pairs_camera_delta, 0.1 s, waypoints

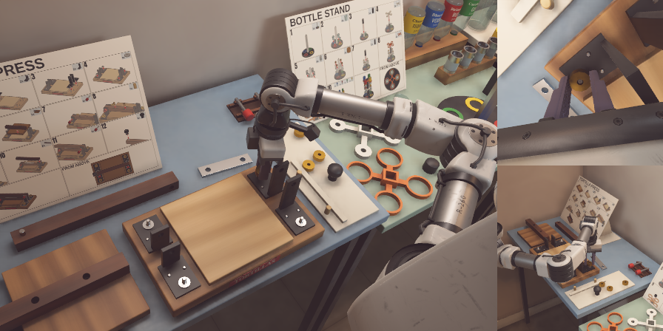R 31 7 1081, -12 66 74, 11 75 -65, 27. Base. Camera 1666, 12 -66 -74

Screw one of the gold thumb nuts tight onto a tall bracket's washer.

position x=+0 y=-1 z=-1 rotation rx=-0.3 ry=+1.5 rz=+1.6 grip=-10 | base forward=+1 left=+0 turn_left=+0.0
